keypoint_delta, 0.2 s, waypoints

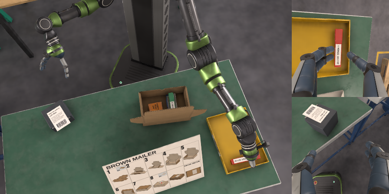R -524 1275 652, -23 76 -60, -94 -1 35, 126, tips 0 -72 146, 12 71 147, -12 71 147. L 419 1322 216, 26 96 -8, 16 -12 -98, 32, tips 0 25 145, 12 -24 146, -12 -24 147. Base. Camera 2210, -4 93 37, 100 4 0

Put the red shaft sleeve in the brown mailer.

R500500500504500499496500502t500499500i500500500m500500500 L499528500502500497499501505t500502500i500498500m500498500
